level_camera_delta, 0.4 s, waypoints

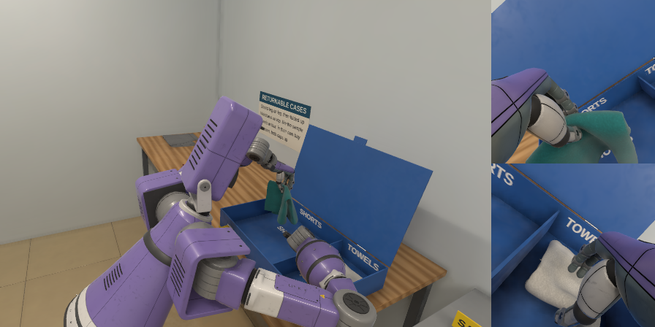R 319 727 875, 16 98 9, 86 -19 48, 57, tips 15 10 125, 24 81 125, 6 82 126, -10 40 66. L 189 537 1099, 13 99 8, -87 15 -47, 7, tips 12 -37 125, 21 -58 126, 4 -59 126, -13 -52 122. Base. Camera 789, 2 37 93, 100 -6 0

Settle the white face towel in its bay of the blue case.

R504505497500500500495t500504500i501499500m501498500r500500500 L500500500500500500493t504491498i499506498m500505498r500501499 B500500500
